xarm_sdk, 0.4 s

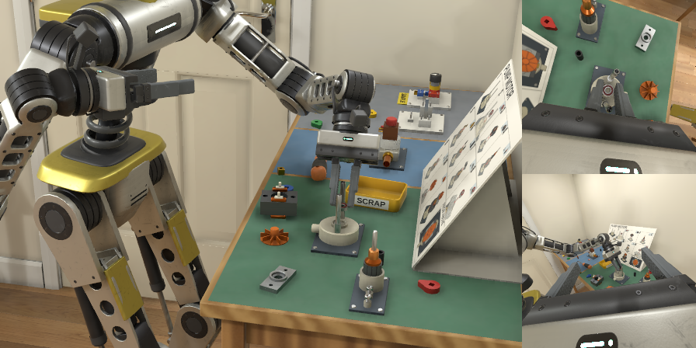R 295 -292 349, 51 86 -7, 85 -50 14, 110. L 496 -39 82, 13 -55 -82, -97 -24 0, 20. Base. Camera 944 -1324 753, -39 82 -42, 90 43 1
right.set_servo_cartesian([295.0, -291.9, 349.0, 117.2, -81.2, 122.2])
right.set_gripper_position(850)
left.set_servo_cartesian([496.0, -39.0, 81.8, 179.7, -34.7, -76.1])
left.set_gripper_position(157)
base.move(0.0, 0.0, 0.0)

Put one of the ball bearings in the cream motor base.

right.set_servo_cartesian([295.0, -292.0, 348.9, 117.1, -81.3, 122.3])
left.set_servo_cartesian([496.1, -39.0, 73.7, 179.7, -34.7, -75.9])
left.set_gripper_position(1)
base.move(-0.2, 0.0, 0.0)
